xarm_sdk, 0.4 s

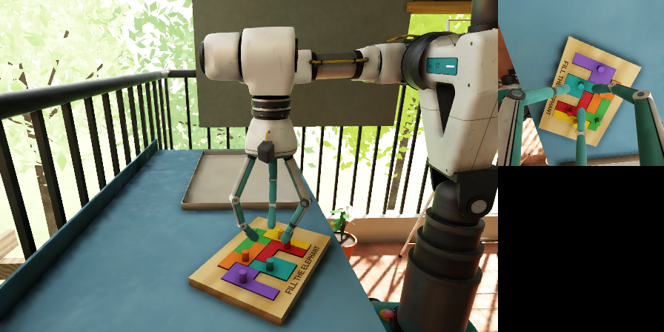R 454 217 99, -1 0 -100, 82 -58 -1, 44, tips 0 -29 200, 25 14 199, -24 14 200. Base. Camera 465 691 386, 5 -94 -33, -100 -5 0
arm.set_servo_cartesian([454.2, 216.7, 99.1, -179.3, 0.5, 54.7])
arm.set_gripper_position(213)
arm.move_thumb(0.0, -29.0, 199.6)
arm.move_index(24.5, 13.8, 199.2)
arm.move_middle(-24.1, 14.1, 199.5)
base.move(0.0, 0.0, 0.0)

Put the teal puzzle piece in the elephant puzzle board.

arm.set_servo_cartesian([454.2, 216.7, 164.2, -179.3, 0.6, 54.7])
arm.set_gripper_position(263)
arm.move_thumb(0.0, -33.7, 199.1)
arm.move_index(29.4, 16.7, 199.1)
arm.move_middle(-28.7, 17.1, 199.5)
